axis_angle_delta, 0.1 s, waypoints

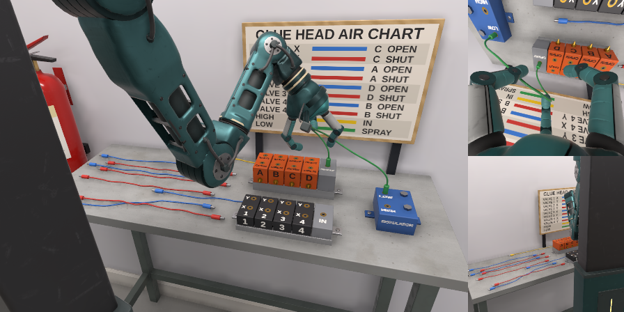R 491 -130 184, 36 -8 -93, 17 99 -2, 66, tips 0 -42 149, 36 21 149, -35 20 148. Base. Camera -194 -362 534, 72 50 -48, 54 -84 -5

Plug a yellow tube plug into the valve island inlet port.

position: 0.3 3.4 -0.2; rotation: -0.02 -0.08 1.00 4.2; gripper: 6.5; index: 0.0 -0.1 -0.1; middle: 0.1 -0.1 -0.1
base: 0.0 0.0 0.0
